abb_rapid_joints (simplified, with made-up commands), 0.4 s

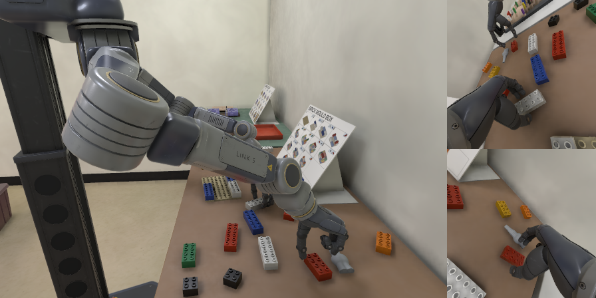R joints 86 74 -120 86 51 -26 33, 458 -442 53, 0 0 -100, 99 -11 0, 58, tips 15 11 125, 23 83 125, 7 83 126, -10 41 66, -22 39 60. L joints -4 50 -71 51 72 -48 -42, 475 -146 25, 0 0 -100, -12 99 0, 44, tips 15 -18 125, 24 -77 125, 6 -77 125, -10 -41 66, -22 -40 59. Torso joints 639. Base. Camera 97 -820 465, 33 89 -32, 93 -36 -3
T_ROB_R: MoveAbsJ [85.6,74.1,-120.2,86.0,51.3,-25.6,33.1], v10, fine, tool0;
T_ROB_R: g_MoveTo 57.5;
T_ROB_R: Set_thumb [15.4,10.7,124.9];
T_ROB_R: Set_index [23.5,83.3,125.3];
T_ROB_R: Set_middle [6.6,83.1,125.6];
T_ROB_R: Set_ring [-10.2,40.7,66.2];
T_ROB_R: Set_little [-21.7,38.7,59.9];
T_ROB_L: MoveAbsJ [-3.8,49.9,-70.6,51.4,71.6,-48.0,-42.1], v10, fine, tool0;
T_ROB_L: g_MoveTo 44.3;
T_ROB_L: Set_thumb [15.2,-17.5,124.6];
T_ROB_L: Set_index [24.1,-77.1,125.4];
T_ROB_L: Set_middle [5.9,-76.5,125.4];
T_ROB_L: Set_ring [-10.1,-40.6,66.4];
T_ROB_L: Set_little [-21.7,-39.5,59.3];
Set_torso [638.9];
Set_base [0.0,0.0,0.0];

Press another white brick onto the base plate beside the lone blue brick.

T_ROB_R: g_MoveTo 57.4;
T_ROB_R: Set_thumb [15.5,10.6,124.9];
T_ROB_R: Set_index [23.3,82.9,125.3];
T_ROB_R: Set_middle [6.6,83.1,125.5];
T_ROB_R: Set_ring [-10.3,40.7,65.7];
T_ROB_R: Set_little [-21.4,38.7,59.9];
T_ROB_L: MoveAbsJ [-4.1,49.6,-70.4,50.8,71.8,-47.6,-42.7], v20, fine, tool0;
T_ROB_L: g_MoveTo 31.3;
T_ROB_L: Set_thumb [15.2,-22.6,124.6];
T_ROB_L: Set_index [24.1,-68.9,125.4];
T_ROB_L: Set_middle [5.8,-68.4,125.4];
T_ROB_L: Set_ring [-10.1,-40.6,66.6];
T_ROB_L: Set_little [-21.5,-39.5,59.1];
Set_base [0.0,0.1,0.0];
